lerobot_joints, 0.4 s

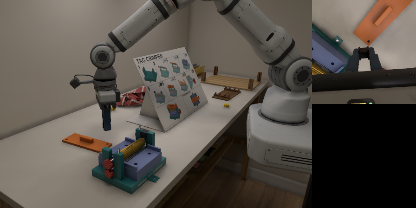R joints -26 44 86 0 51 -11, 613 267 86, 0 0 -100, 60 -80 0, 21. Torso joints 481. Base. Camera 236 951 437, 28 -90 -34, -95 -30 2
{"j1.pos": -25.7, "j2.pos": 43.7, "j3.pos": 85.5, "j4.pos": 0.1, "j5.pos": 50.8, "j6.pos": -11.2, "grip.pos": 19, "t1.pos": 481.4, "forward.pos": 0.0, "left.pos": 0.0, "turn_left.pos": 0.0}

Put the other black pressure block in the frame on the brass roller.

{"j1.pos": -32.0, "j2.pos": 41.6, "j3.pos": 85.7, "j4.pos": 0.5, "j5.pos": 53.1, "j6.pos": 12.9, "grip.pos": 0, "t1.pos": 481.4, "forward.pos": 0.0, "left.pos": 0.0, "turn_left.pos": 0.0}
